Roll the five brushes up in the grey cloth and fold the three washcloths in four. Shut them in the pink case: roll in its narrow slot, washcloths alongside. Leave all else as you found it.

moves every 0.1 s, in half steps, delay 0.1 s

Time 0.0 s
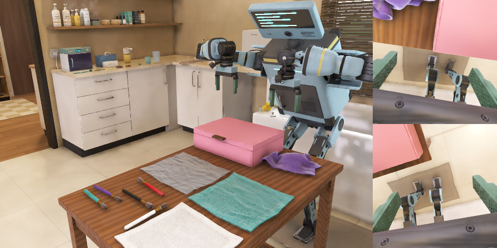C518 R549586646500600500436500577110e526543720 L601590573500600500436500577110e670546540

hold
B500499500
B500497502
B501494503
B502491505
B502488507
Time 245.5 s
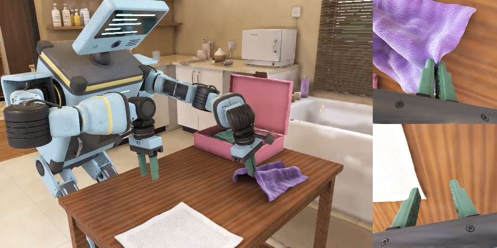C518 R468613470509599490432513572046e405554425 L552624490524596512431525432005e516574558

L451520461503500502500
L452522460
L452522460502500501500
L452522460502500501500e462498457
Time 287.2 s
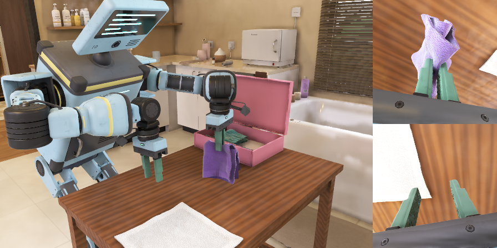C518 R471613466507599492431511572046e405555425 L525603498501600499446500416009e525565573

hold
hold
hold
hold
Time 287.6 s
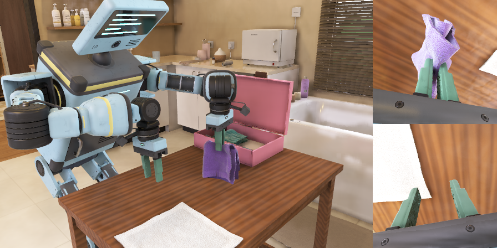C518 R471613466507599492431511572046e405555425 L525603498501600499446500416009e525565573

hold
hold
hold
hold
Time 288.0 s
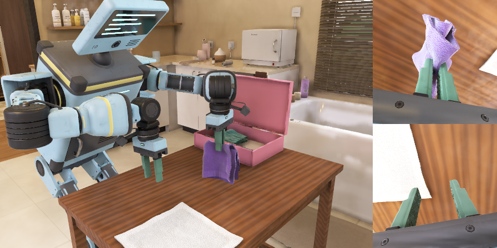C518 R471613466507599492431511572046e405555425 L525603498501600499446500416009e525565573

hold
hold
hold
hold
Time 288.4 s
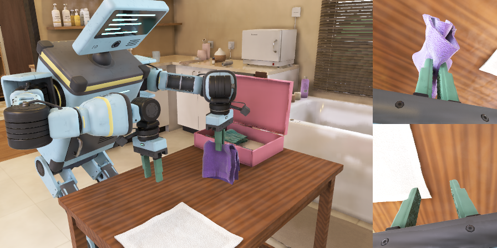C518 R471613466507599492431511572046e405555425 L525603498501600499446500416009e525565573

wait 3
L514496505498494499500
L526492511497488498500
L537488516495482497500
L544488521495478497500
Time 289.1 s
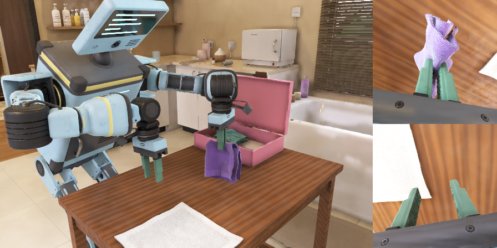C518 R471613466507599492431511572046e405555425 L528602499502600498450499414009e526565575

L550486523495476497500
L550488523495476497500
L549488524495476497500
L546490525494476498500
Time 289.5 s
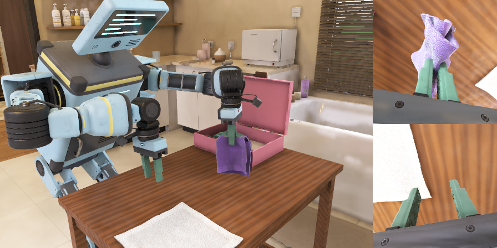C518 R471613466507599492431511572046e405555425 L538600503505600495464497407008e528564580

L546490525494476498500
L545494526495476497500
L545494526495478497500e506490531
L544496528495478497500e505494528
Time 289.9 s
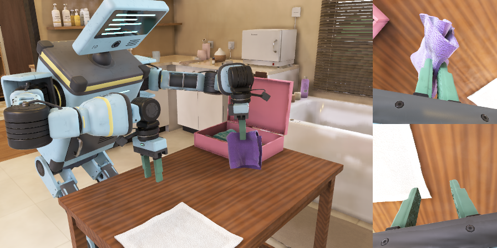C518 R471613466507599492431511572046e405555425 L548598509507599492481494402008e529563586

L543498530494476498500e504500529
L543502530493476500500
L541500528493476500500
L539500527493476500500
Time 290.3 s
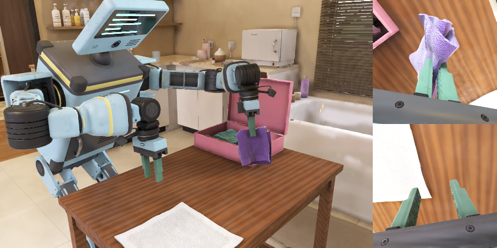C518 R471613466507599492431511572046e405555425 L558597515510599489498489401008e530563592

L539498527491476499500
L540500530491478499500
L540500530494478498500
L540500530493476500500
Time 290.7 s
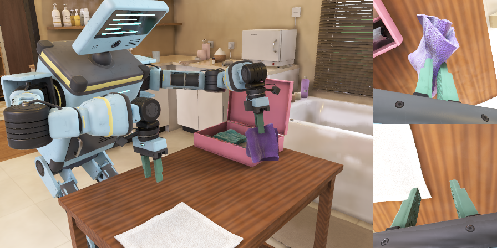C518 R471613466507599492431511572046e405555425 L566597521513598485515483402008e530564598

L540500530493476500500
L540502533493476500500
L539500532493478500500
L540500533493478500500e501496520
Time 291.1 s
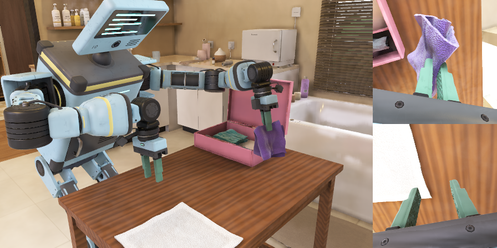C518 R471613466507599492431511572046e405555425 L575598528515597483531479407008e530565603

L542502534493476500500e500494522
L543502537491476499500
L547504545491478499500
L550508551490478498500
